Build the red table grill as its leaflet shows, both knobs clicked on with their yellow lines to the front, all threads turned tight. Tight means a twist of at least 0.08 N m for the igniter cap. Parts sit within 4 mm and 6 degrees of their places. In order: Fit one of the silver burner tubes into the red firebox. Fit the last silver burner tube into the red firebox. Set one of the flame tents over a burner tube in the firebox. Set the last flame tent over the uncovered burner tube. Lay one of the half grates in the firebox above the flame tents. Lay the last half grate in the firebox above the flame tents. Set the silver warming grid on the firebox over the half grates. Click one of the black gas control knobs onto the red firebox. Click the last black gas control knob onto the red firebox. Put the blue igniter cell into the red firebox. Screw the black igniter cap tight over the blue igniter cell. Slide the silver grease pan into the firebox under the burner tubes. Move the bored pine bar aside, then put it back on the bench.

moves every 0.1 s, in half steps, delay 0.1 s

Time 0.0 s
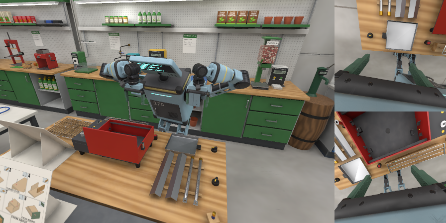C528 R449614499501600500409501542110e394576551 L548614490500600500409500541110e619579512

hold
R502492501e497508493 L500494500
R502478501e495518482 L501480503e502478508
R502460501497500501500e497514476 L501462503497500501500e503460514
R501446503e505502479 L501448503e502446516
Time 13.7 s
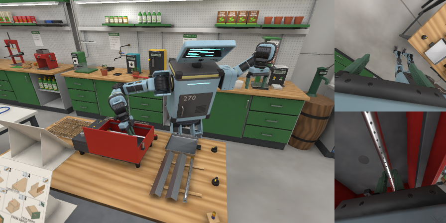C528 R444668480530595496529494596017e409614558 L644592511500600500403500477110e681550577

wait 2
R500502500
Re501508498
R498506499
R498508499
R500512500
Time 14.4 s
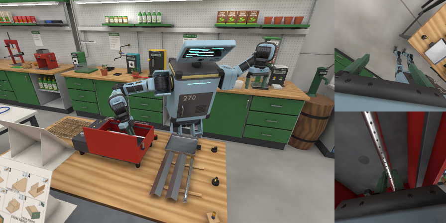C528 R443669480530595496529495596017e409615558 L644592511500600500403500477110e681549577

R500512500
R500514500
R500512500
R500508500
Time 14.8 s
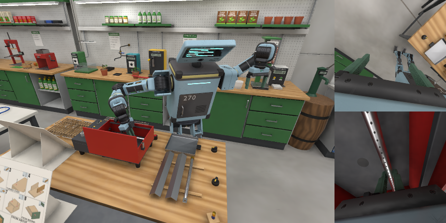C528 R443672480530595497529494596017e409615557 L644592511500600500403500477110e681549577

R500506500499500502513
hold
R500502500500500500500
R500500500
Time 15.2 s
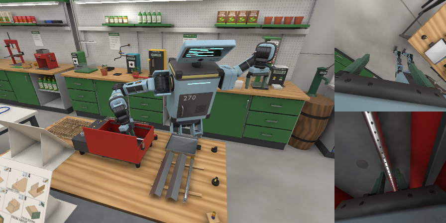C528 R443673480530595496529495596030e409615558 L644592511500600500403500477110e681549577

hold
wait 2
R500484500
R501468498e501502503
R506448495500504500500e501500496
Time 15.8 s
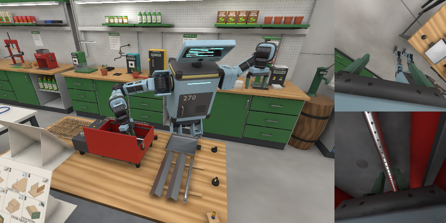C528 R443672480530595496529495596030e409615558 L644592511500600500403500477110e681549577

R516432487500508500505e497496486
R538424465497518501500e490488462
R562424445496528502500e488476436
R576436431496536502500e490464411
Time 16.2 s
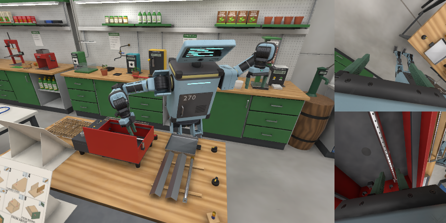C528 R448658477529595493536496593030e409614554 L643592511500600500403500477110e681549577

R585448422496542502500e494454399
R590466418495546504500e502444387
R592482418495548504500
R592498415495548504500
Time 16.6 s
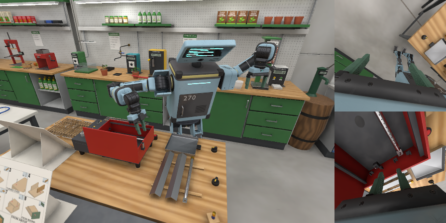C528 R466647460523596482562500579035e408604532 L644592511501600500403501477110e681549577

R592512415495548504500
R589526415495548504500
R587534419495548504500e581448371
R583542421495548504500
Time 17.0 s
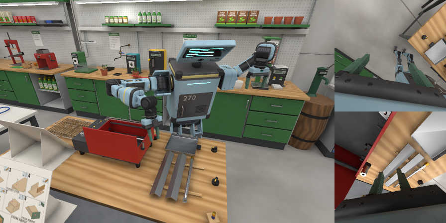C528 R486649442511596473585505552035e418590503 L644592511501600500403501477110e681549577

R583548421495548507500
R582556423498546506500
R579560423497544505500
R578562425497544505500e628520423
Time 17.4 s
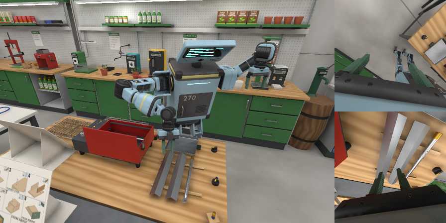C528 R504659426497595469598509520035e441585478 L644592511501600500403501477110e681549577

R576560428498544506500
R573556431498540506500
R564550437498536506500
R546536454499528504500
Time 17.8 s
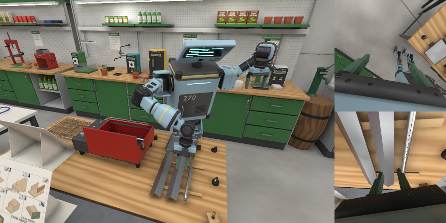C528 R522671410484594471598513489035e469591464 L644592511501600500403501477110e681549577

R526522472499518502500
R509510487
R501504496
hold
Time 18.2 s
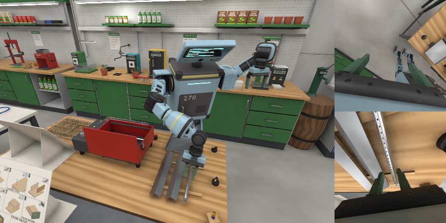C528 R529676404478594474595515474035e483597461 L644592511500600500403500477110e681549577

hold
hold
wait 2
R497500498
hold
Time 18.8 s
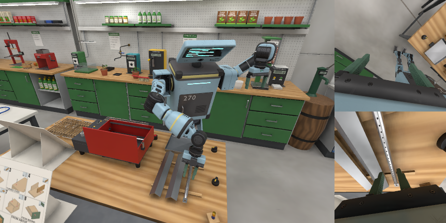C528 R529677404478594473596515474035e483597461 L644592511500600500403500477110e681549577

hold
hold
R500506500
R501512498
R501522498501500498500
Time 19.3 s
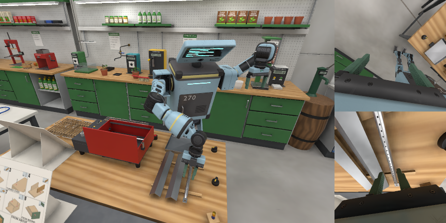C528 R528677403478594473596515474035e483597461 L644592511500600500403500477110e681549577

R502530497
R501532496499500497500
R499530497
R498524499
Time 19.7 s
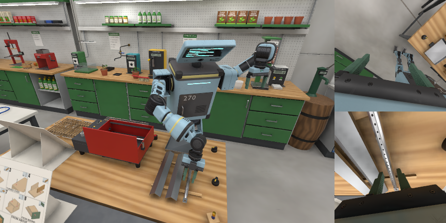C528 R529683402479594474596514474035e484601461 L644592511500600500403500477110e681549577

R499514497
R499506497
hold
hold
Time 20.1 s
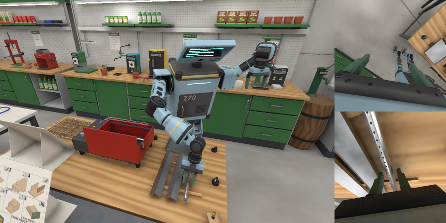C528 R528686402480594474596513474035e485603461 L644592511500600500403500477110e681549577

R500500500500500500465
hold
hold
hold
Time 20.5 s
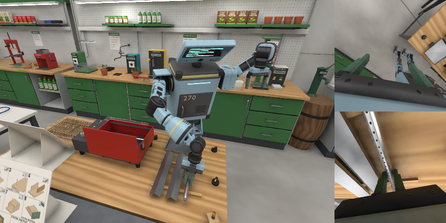C528 R528686402480594474596513474018e485603461 L644592511500600500403500477110e681549577

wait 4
R502500501
hold
hold
hold
R500486500
R499470502
R493448503500498500500
